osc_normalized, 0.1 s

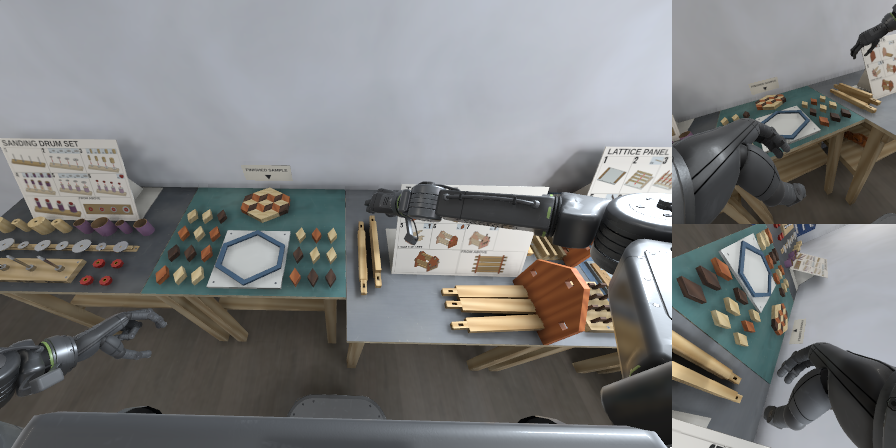R 598 -120 220, 52 -21 -83, 35 94 -1, 38, tips 13 14 104, 20 65 105, 5 64 105, -8 34 56, -18 33 50. L 253 380 205, -1 -51 -86, -100 2 0, 42, tips 13 -12 105, 20 -67 105, 5 -67 105, -8 -34 55, -18 -33 50. Base. Camera 129 4 737, 63 1 -78, 2 -100 0

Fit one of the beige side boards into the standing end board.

[0.000, -0.005, -0.113, -0.009, -0.029, 0.092, 0.06, 0.000, 0.000, 0.000, 0.000, 0.000, 0.000, 0.000, 0.000, 0.000, 0.000, 0.000, 0.000, 0.000, 0.000, 0.000, -0.001, -0.002, 0.001, 0.000, 0.000, 0.000, -0.04, 0.000, 0.000, 0.000, 0.000, 0.000, 0.000, 0.000, 0.000, 0.000, 0.000, 0.000, 0.000, 0.000, 0.000, 0.000, 0.000, 0.000, 0.000]
